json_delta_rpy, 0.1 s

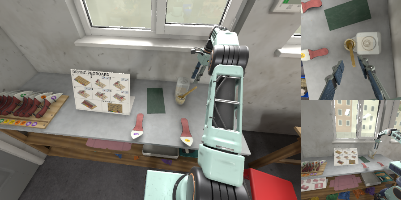R 675 -89 239, -6 15 -99, 99 12 -4, 46. Base. Head 6 49. Camera -3 143 761, 66 7 -75, 10 -99 0

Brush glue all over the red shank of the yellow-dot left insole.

{"base": {"forward": -0.1, "left": -7.2, "turn_left": 0.0}}
